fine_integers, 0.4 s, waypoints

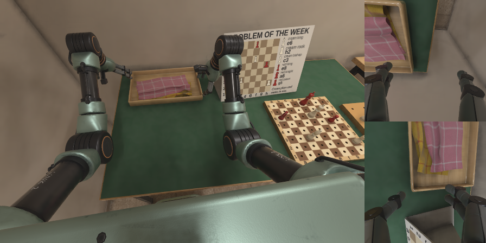R 625 -185 89, 29 18 -94, 95 0 30, 80, tips 0 -49 146, 12 48 147, -12 48 146. L 713 225 119, 47 1 -88, 2 100 2, 126, tips 0 75 146, 12 -74 147, -12 -74 146. Base. Head -9 57. Camera 124 -10 579, 53 -8 -84, -15 -99 0
62465,-18501,8877,20994,21626,5221,7961,0,-4897,14565,1151,4790,14657,-1151,4758,14648,71253,22478,11930,371,26540,218,12610,0,7513,14572,1152,-7374,14670,-1152,-7434,14646,0,0,0,-1487,9987

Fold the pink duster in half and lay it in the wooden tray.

62491,-18500,8868,20989,21618,5218,8023,0,-4948,14547,1151,4823,14656,-1151,4790,14647,66731,24396,14018,370,26610,240,12610,0,7473,14543,1152,-7361,14716,-1152,-7348,14664,-7,-7,1,-1492,9989
